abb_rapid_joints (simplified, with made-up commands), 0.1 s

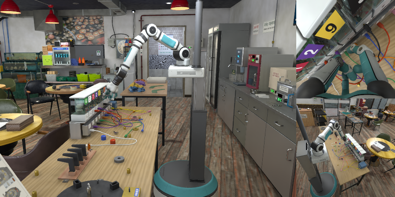R joints -33 52 96 -84 21 -63, 666 281 1038, 57 -7 -82, -81 10 -58, 39, tips 0 28 100, 19 -7 147, 16 22 108, -16 22 108, -20 -6 147. Torso joints 919. Base. Camera 106 2040 1418, 12 -97 -21, -99 -12 -1
MoveAbsJ [-32.7,52.3,96.4,-83.7,21.5,-62.6], v10, fine, tool0;
g_MoveTo 38.6;
Set_thumb [0.0,27.7,100.0];
Set_index [18.9,-6.8,146.6];
Set_middle [15.7,22.0,108.2];
Set_ring [-16.2,21.7,108.0];
Set_little [-19.6,-6.4,146.5];
Set_torso [918.7];
Set_base [0.0,0.0,0.0];

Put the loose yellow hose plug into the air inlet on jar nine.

MoveAbsJ [-28.6,49.8,101.3,-88.2,21.3,-57.8], v400, fine, tool0;
g_MoveTo 38.4;
Set_thumb [0.0,27.7,99.9];
Set_index [19.2,-6.6,146.8];
Set_middle [15.3,22.0,108.9];
Set_ring [-16.1,22.1,108.3];
Set_little [-19.9,-6.1,146.0];
